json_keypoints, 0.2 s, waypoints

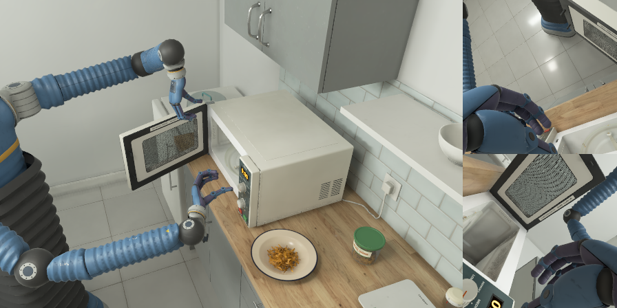R 882 265 1154, 46 88 12, -89 44 13, 64, tips 15 2 143, 23 81 142, 6 81 142, -10 81 137. L 703 425 1345, 42 54 -73, 24 71 66, 46, tips 14 -11 144, 23 -71 142, 6 -72 142, -10 -73 137. Camera 1308 -730 2054, -30 76 -58, 93 37 1
{"right": {"points": [827.8, 159.4, 1139.6, 919.6, 246.7, 1149.2, 845.1, 283.7, 1159.7], "thumb": [15.1, 2.0, 143.0], "index": [23.2, 80.8, 142.2], "middle": [6.1, 80.8, 142.4], "ring": [-10.4, 81.5, 137.4]}, "left": {"points": [652.7, 360.6, 1432.4, 711.1, 448.5, 1366.6, 695.4, 401.8, 1323.0], "thumb": [14.4, -10.9, 144.0], "index": [23.3, -71.4, 142.5], "middle": [5.9, -72.0, 141.9], "ring": [-10.3, -73.0, 137.4]}}

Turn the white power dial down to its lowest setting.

{"right": {"points": [813.2, 176.0, 1126.2, 912.6, 255.3, 1122.6, 847.0, 294.5, 1157.8], "thumb": [15.1, 0.9, 143.1], "index": [22.9, 81.7, 142.3], "middle": [6.9, 81.0, 142.2]}, "left": {"points": [656.5, 351.5, 1412.7, 726.7, 433.8, 1351.2, 702.9, 393.2, 1305.0], "thumb": [14.4, -10.6, 144.0], "index": [23.4, -71.6, 142.5], "middle": [5.8, -72.1, 142.0], "ring": [-10.3, -73.4, 137.4]}}
